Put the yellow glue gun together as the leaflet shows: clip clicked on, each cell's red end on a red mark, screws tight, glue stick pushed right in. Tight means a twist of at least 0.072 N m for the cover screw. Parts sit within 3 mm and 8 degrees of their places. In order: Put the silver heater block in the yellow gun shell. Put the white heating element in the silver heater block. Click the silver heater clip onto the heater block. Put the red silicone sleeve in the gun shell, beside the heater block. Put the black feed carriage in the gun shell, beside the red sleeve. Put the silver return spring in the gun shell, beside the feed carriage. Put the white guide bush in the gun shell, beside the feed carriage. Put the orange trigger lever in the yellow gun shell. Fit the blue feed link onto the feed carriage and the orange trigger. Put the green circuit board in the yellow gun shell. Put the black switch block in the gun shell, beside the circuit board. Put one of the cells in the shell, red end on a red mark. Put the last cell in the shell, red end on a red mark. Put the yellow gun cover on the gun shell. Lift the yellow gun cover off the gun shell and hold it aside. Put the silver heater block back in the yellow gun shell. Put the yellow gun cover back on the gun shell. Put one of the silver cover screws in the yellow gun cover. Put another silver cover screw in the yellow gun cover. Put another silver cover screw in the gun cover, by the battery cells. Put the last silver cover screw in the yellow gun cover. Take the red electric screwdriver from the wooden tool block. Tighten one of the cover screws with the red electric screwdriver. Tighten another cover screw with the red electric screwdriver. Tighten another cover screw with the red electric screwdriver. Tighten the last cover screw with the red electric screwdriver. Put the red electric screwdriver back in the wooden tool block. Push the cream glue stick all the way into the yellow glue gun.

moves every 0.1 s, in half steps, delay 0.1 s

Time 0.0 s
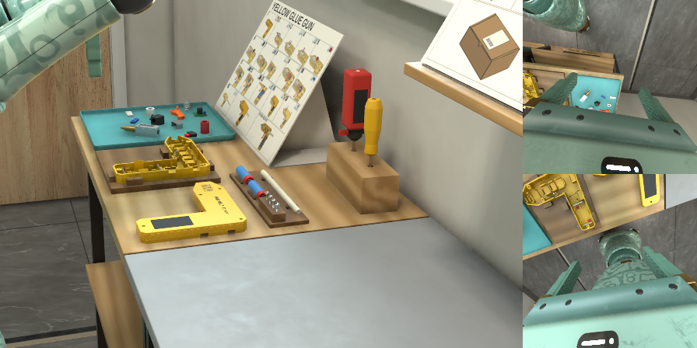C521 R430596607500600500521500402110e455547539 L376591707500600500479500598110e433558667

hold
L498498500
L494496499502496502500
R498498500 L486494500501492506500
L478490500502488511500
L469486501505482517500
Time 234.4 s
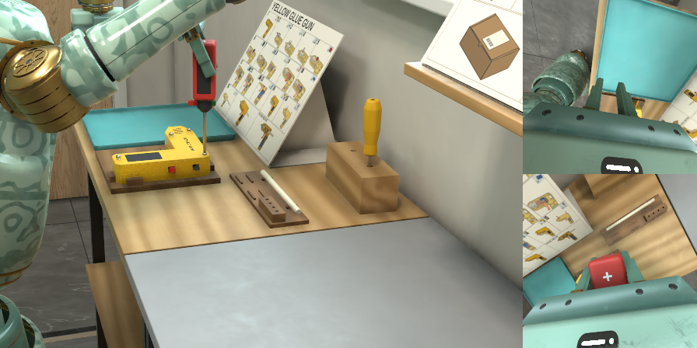C521 R479604636540592499499500400042e489548571 L416621698499600500596501529025e352582725

R498488500500498500500
R498486500
R498490500500500500500
hold
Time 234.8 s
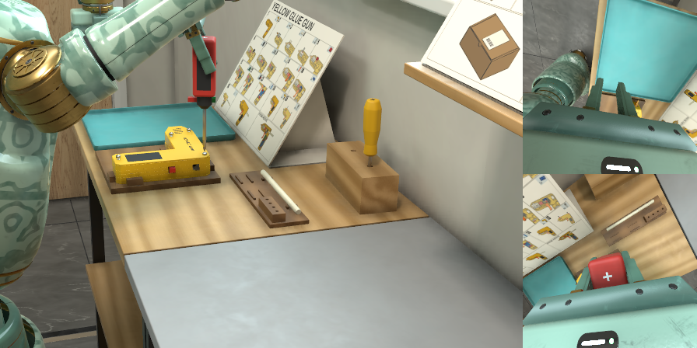C521 R479602636540592500499500400042e489547570 L416621698499600500596500529025e352582725

hold
R488488496500506500500
R475478492500514500500
R449482488500522500500
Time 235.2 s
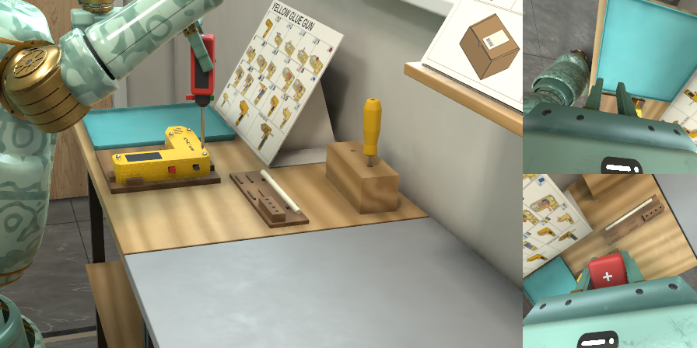C521 R478601635540592498496500400042e488546571 L416621698499600500596501529025e352582725

R428490482500532500500
R412496478500538500500
R406496479500540500500
R406498479500540500500e476504551
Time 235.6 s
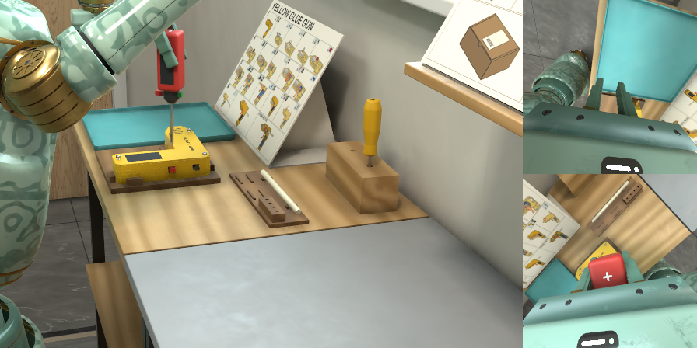C521 R461599631538592489471500404042e483543577 L416621698499600500596501529025e352582725

R414498478500536502500
R428500480500532502500
R442498484500526500500
R457498491500518500500
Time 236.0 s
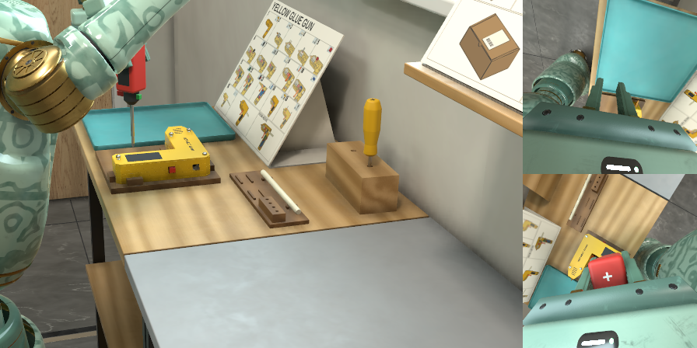C521 R444599627534592479447500415042e478544587 L416621698499600500596501529025e352582725

R471500493500512502500
R483504495
R492506497
R496504499
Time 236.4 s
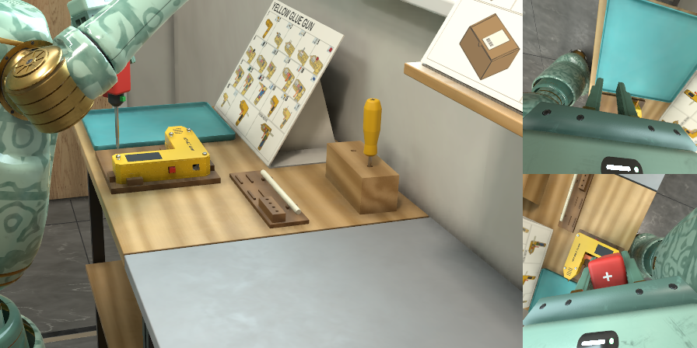C521 R439600626532592477441500419042e476545591 L416621698499600500596501529025e352582725

R498502500
hold
hold
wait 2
R498498502500502500500
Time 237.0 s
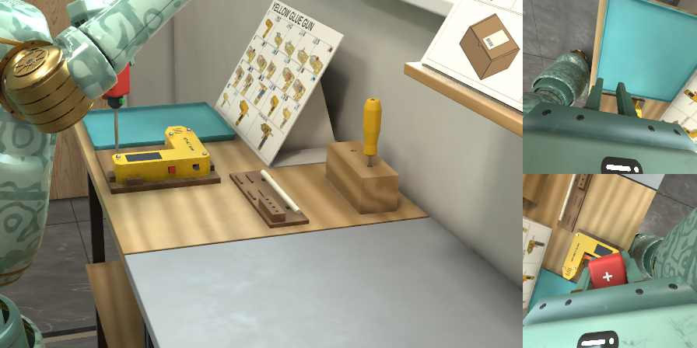C521 R438601626532592477441500419042e476546591 L416621698499600500596501529025e352582725

hold
hold
R500498498
hold
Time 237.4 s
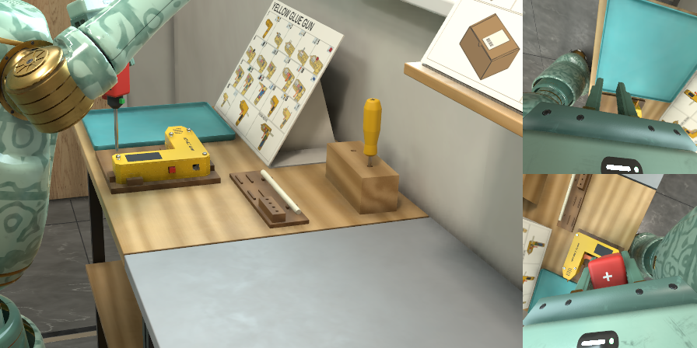C521 R438601626532592476440500420042e476546592 L416621698499600500596501529025e352582725

hold
hold
R499498496
R501498494502500498500
R501498494
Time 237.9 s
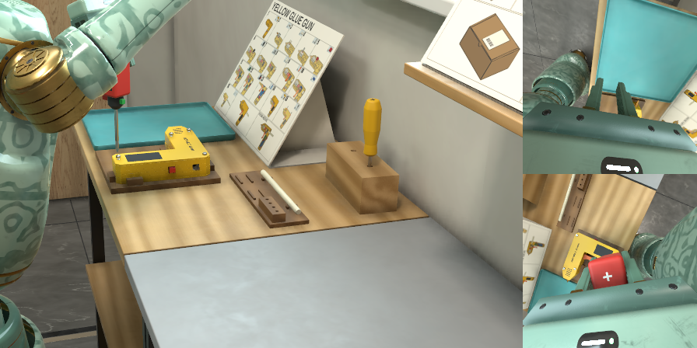C521 R438601625532592477440500420042e476546591 L416621698499600500596501529025e352582725

R498500498
R498502500
R500502500
R498504498
